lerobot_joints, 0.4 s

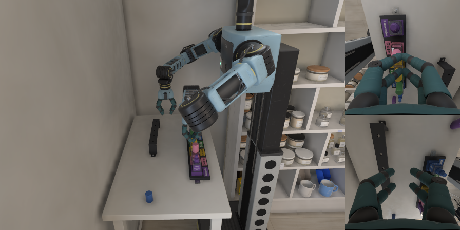R joints 50 51 -73 118 -117 88 64, 385 -173 174, -1 1 -100, -100 2 1, 30, tips 18 -23 131, 19 23 131, -19 23 131, -19 -23 131. L joints 67 37 -104 129 -122 82 92, 275 80 155, 0 1 -100, 100 -9 0, 0, tips 19 4 130, 19 -7 130, -19 -5 130, -19 6 130. Torso joints 897. Base. Camera 373 977 741, -1 -89 -46, -100 4 -4
{"right_j1.pos": 50.3, "right_j2.pos": 51.5, "right_j3.pos": -72.7, "right_j4.pos": 117.9, "right_j5.pos": -117.4, "right_j6.pos": 87.6, "right_j7.pos": 64.5, "right_grip.pos": 27, "right_thumb_x.pos": 18.5, "right_thumb_y.pos": -23.4, "right_thumb_z.pos": 131.0, "right_index_x.pos": 18.6, "right_index_y.pos": 23.1, "right_index_z.pos": 130.9, "right_middle_x.pos": -18.6, "right_middle_y.pos": 23.2, "right_middle_z.pos": 131.1, "right_ring_x.pos": -18.6, "right_ring_y.pos": -23.2, "right_ring_z.pos": 131.1, "left_j1.pos": 66.9, "left_j2.pos": 36.8, "left_j3.pos": -103.9, "left_j4.pos": 129.2, "left_j5.pos": -122.5, "left_j6.pos": 81.7, "left_j7.pos": 92.0, "left_grip.pos": 0, "left_thumb_x.pos": 18.5, "left_thumb_y.pos": 4.0, "left_thumb_z.pos": 130.0, "left_index_x.pos": 18.6, "left_index_y.pos": -6.5, "left_index_z.pos": 130.2, "left_middle_x.pos": -18.6, "left_middle_y.pos": -5.1, "left_middle_z.pos": 130.4, "left_ring_x.pos": -18.6, "left_ring_y.pos": 5.5, "left_ring_z.pos": 130.4, "t1.pos": 896.8, "forward.pos": 0.0, "left.pos": 0.0, "turn_left.pos": 0.0}

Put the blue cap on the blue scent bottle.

{"right_j1.pos": 53.6, "right_j2.pos": 48.7, "right_j3.pos": -70.9, "right_j4.pos": 102.3, "right_j5.pos": -114.7, "right_j6.pos": 85.9, "right_j7.pos": 51.8, "right_grip.pos": 27, "right_thumb_x.pos": 18.5, "right_thumb_y.pos": -23.4, "right_thumb_z.pos": 131.0, "right_index_x.pos": 18.6, "right_index_y.pos": 22.9, "right_index_z.pos": 130.9, "right_middle_x.pos": -18.6, "right_middle_y.pos": 23.8, "right_middle_z.pos": 131.2, "right_ring_x.pos": -18.6, "right_ring_y.pos": -23.1, "right_ring_z.pos": 131.2, "left_j1.pos": 70.5, "left_j2.pos": 50.2, "left_j3.pos": -104.2, "left_j4.pos": 119.7, "left_j5.pos": -116.6, "left_j6.pos": 72.2, "left_j7.pos": 60.3, "left_grip.pos": 36, "left_thumb_x.pos": 18.5, "left_thumb_y.pos": 28.5, "left_thumb_z.pos": 130.9, "left_index_x.pos": 18.6, "left_index_y.pos": -28.6, "left_index_z.pos": 130.6, "left_middle_x.pos": -18.6, "left_middle_y.pos": -28.2, "left_middle_z.pos": 130.8, "left_ring_x.pos": -18.6, "left_ring_y.pos": 27.6, "left_ring_z.pos": 130.8, "t1.pos": 897.2, "forward.pos": 0.0, "left.pos": 0.0, "turn_left.pos": 0.0}
